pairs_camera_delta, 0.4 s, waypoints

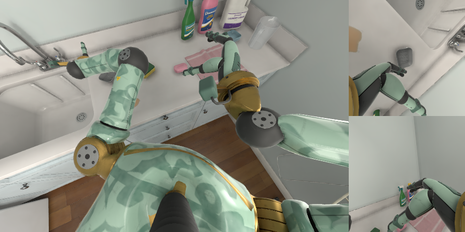R 56 -143 269, -60 -41 68, 54 -84 -3, 81, tips 13 -10 103, 18 89 104, 3 90 105. L -364 -269 512, -30 -90 31, -4 -31 -95, 81, tips 13 10 103, 18 -89 104, 3 -90 105. Camera 563, 0 -39 -92

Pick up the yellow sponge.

R: position x=+0 y=+0 z=+0 rotation rx=+0.0 ry=+0.0 rz=+0.1 | L: position x=+16 y=-23 z=+50 rotation rx=+26.9 ry=+39.4 rz=-49.2 thumb thumb_x=+0 thumb_y=+0 thumb_z=+0 middle middle_x=+0 middle_y=+0 middle_z=+0
